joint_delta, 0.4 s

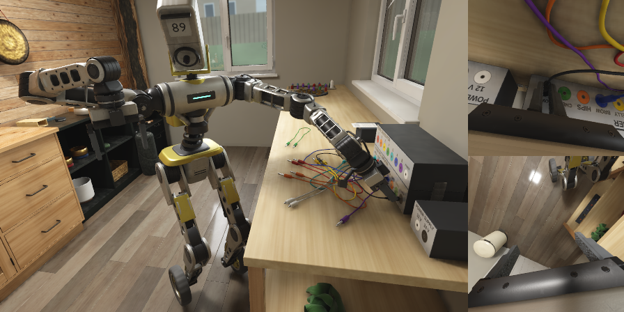R joints -6 108 26 121 -64 97 -142, 313 -344 260, 0 0 -100, 0 100 0, 110. L joints 79 21 -97 41 49 -62 81, 695 337 43, 47 48 -74, -71 70 0, 12. Torso joints 353. Base. Camera 1064 -433 507, -80 47 -38, 53 85 -6

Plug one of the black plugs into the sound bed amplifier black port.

R495506501497502496499500 L494477507434508531464488 B500500500
